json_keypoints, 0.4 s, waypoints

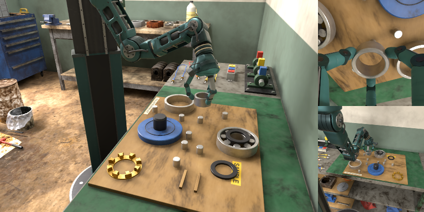R 415 330 128, 0 1 -100, -100 -5 0, 58, tips 0 -37 152, 31 18 152, -33 19 152. Base. Camera 1130 -70 502, -85 27 -46, 31 95 -1
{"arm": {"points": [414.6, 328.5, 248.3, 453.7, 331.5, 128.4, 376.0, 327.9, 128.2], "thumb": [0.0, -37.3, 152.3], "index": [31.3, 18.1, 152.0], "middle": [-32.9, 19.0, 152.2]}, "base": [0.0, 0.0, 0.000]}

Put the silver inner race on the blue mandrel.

{"arm": {"points": [421.9, 181.8, 238.9, 450.3, 168.1, 118.9, 393.4, 194.5, 118.9], "thumb": [0.0, -11.5, 142.5], "index": [1.5, 1.2, 138.0], "middle": [-2.9, 0.0, 138.2]}, "base": [-0.3, 0.0, 0.000]}
